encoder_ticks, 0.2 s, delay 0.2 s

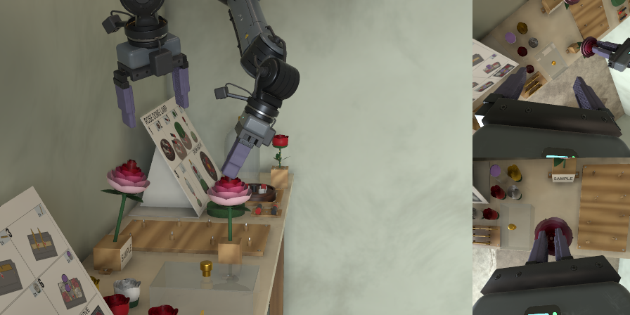R joints 64 39 -133 129 -7 -73 -62, 258 -129 222, 45 10 -89, 21 -98 0, 18. L joints 75 47 -88 127 -70 -9 -60, 352 106 382, 0 -32 -95, -72 -66 23, 94. Torso joints 686. Base. Camera 65 1270 565, 12 -97 -22, -99 -13 0
2772,2496,534,3518,1969,1221,1345,18,2903,2586,1046,3495,1249,1942,1364,94,686,0,0,2048

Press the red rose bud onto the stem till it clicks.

2768,2498,539,3517,1965,1219,1344,34,2903,2587,1046,3495,1250,1942,1364,94,686,0,0,2048
